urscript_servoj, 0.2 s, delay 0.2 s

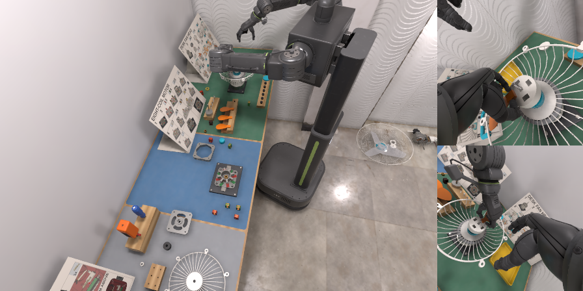R joints 66 62 -72 119 65 -58 24, 495 -181 292, 0 0 -100, 82 57 0, 68, tips 12 -1 105, 20 80 105, 6 79 105, -8 34 55, -17 32 50. L joints 83 13 -114 79 87 -25 -1, 531 -73 165, 2 -2 -100, -37 93 -2, 11, tips 15 -22 90, 15 -55 91, 5 -38 53, -9 -36 47, -18 -35 43. Torso joints 860. Base. Camera -174 972 1127, 38 -43 -82, -83 -55 -9
servoj([1.1586, 1.0813, -1.2503, 2.0779, 1.1312, -1.0168, 0.4169]) # right
rq_move(39) # right
set_thumb([0.012, -0.001, 0.105]) # right
set_index([0.020, 0.080, 0.105]) # right
set_middle([0.006, 0.079, 0.105]) # right
set_ring([-0.008, 0.034, 0.055]) # right
set_little([-0.017, 0.032, 0.050]) # right
servoj([1.4512, 0.2295, -1.9921, 1.3709, 1.5253, -0.4370, -0.0091]) # left
rq_move(219) # left
set_thumb([0.015, -0.022, 0.090]) # left
set_index([0.015, -0.055, 0.091]) # left
set_middle([0.005, -0.038, 0.053]) # left
set_ring([-0.009, -0.036, 0.047]) # left
set_little([-0.018, -0.035, 0.043]) # left
set_torso([0.860])
set_base([0.000, 0.000, 0.0000])

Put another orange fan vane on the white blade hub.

servoj([1.1568, 1.0815, -1.2512, 2.0782, 1.1290, -1.0151, 0.4175]) # right
set_thumb([0.012, -0.002, 0.105]) # right
set_index([0.021, 0.080, 0.105]) # right
set_middle([0.006, 0.080, 0.105]) # right
set_little([-0.018, 0.033, 0.050]) # right
servoj([1.5080, 0.2524, -1.9769, 1.4306, 1.5299, -0.4729, 0.0258]) # left
set_index([0.014, -0.056, 0.091]) # left
set_middle([0.005, -0.037, 0.061]) # left
set_ring([-0.008, -0.034, 0.053]) # left
set_little([-0.018, -0.034, 0.047]) # left
set_torso([0.861])
set_base([0.000, 0.000, -0.0002])
